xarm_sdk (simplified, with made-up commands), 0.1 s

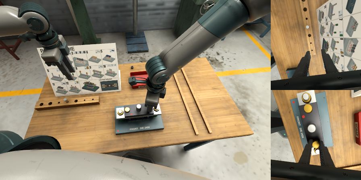R 401 0 143, 0 0 -100, 100 -3 0, 23. L 451 401 236, 0 0 -100, 95 31 0, 38. Base. Head 12 56. Camera 125 18 689, 54 11 -83, 20 -98 0
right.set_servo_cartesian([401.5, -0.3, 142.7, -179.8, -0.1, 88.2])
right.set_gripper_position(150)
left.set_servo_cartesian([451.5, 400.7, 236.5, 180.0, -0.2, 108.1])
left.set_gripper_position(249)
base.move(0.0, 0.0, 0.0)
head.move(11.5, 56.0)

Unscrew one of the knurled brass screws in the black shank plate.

right.set_servo_cartesian([401.3, -0.6, 142.9, -179.8, -0.1, 88.8])
right.set_gripper_position(3)
left.set_servo_cartesian([451.5, 400.6, 236.6, 180.0, -0.2, 108.1])
base.move(-0.1, 0.0, 0.0)
